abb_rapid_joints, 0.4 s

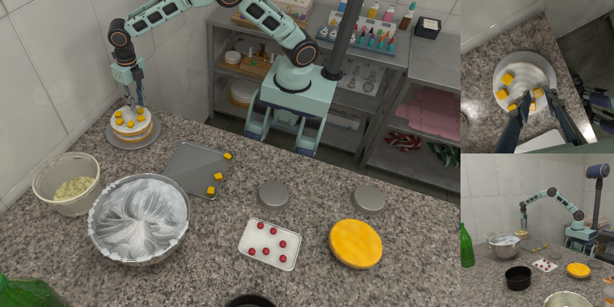R joints 51 44 -9 74 7 63 41, 363 -497 983, -1 0 -100, -98 20 1, 32. Torso joints 383. Base. Camera 1096 137 1784, -61 -22 -76, -37 93 3
MoveAbsJ [50.6,43.9,-9.0,73.9,6.6,62.8,41.4], vmax, fine, tool0;
g_MoveTo 32.5;
Set_torso [382.9];
Set_base [0.0,0.0,0.0];

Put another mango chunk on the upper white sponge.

MoveAbsJ [45.5,37.8,-8.5,80.2,5.7,62.5,43.4], vmax, fine, tool0;
Set_base [0.0,0.1,0.0];
